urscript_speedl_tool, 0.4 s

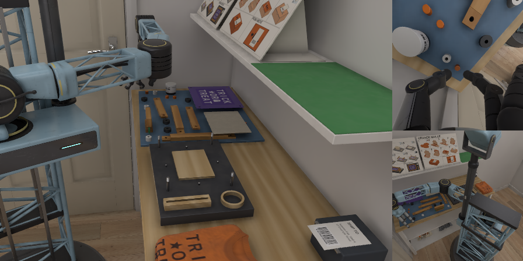R -219 556 1609, 0 100 -1, -75 0 -66, 26, tips 0 -26 176, 30 125 157, 0 23 178, -30 125 157. Base. Camera 621, 2 45 89, 100 -4 0

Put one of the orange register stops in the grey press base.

speedl(in_tool([-0.001, -0.004, 0.042, 0.01, -0.03, 0.00]), a=5)
rq_move(212)
set_thumb([0.000, 0.000, 0.000])
set_index([0.000, 0.000, 0.000])
set_middle([0.000, 0.000, 0.000])
set_ring([0.000, 0.000, 0.000])
set_base([0.000, 0.000, 0.000])
